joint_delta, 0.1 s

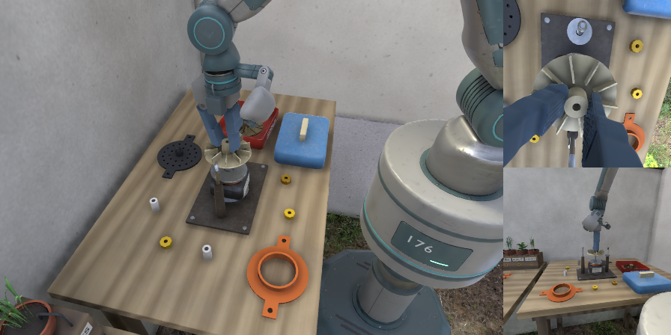R joints 63 27 105 2 53 -72, 264 -447 164, -1 9 -100, -12 99 9, 23. Torso joints 163. Base. Camera 711 -124 620, -61 -38 -69, -52 85 0

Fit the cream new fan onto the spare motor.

R500519510501470499477 B500500500
